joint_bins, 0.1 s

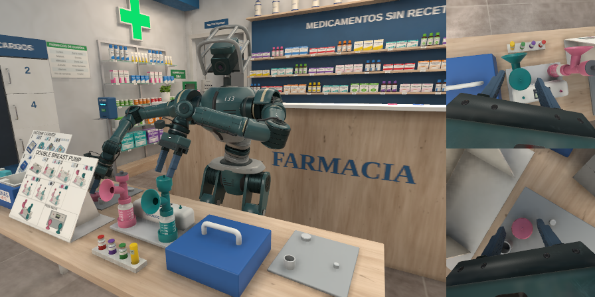R joints 61 77 -86 102 -131 61 85, 449 -485 66, 32 -31 -90, -71 -71 -1, 65. L joints 78 25 -70 97 -119 88 46, 547 50 256, 42 -15 -89, -34 -94 0, 64. Torso joints 441. Base. Camera 1165 629 522, -84 -49 -23, -50 87 -2

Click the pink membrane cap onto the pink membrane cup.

125 125 127 125 125 125 131 152 132 134 132 134 133 137 133 149 128 128 128 128
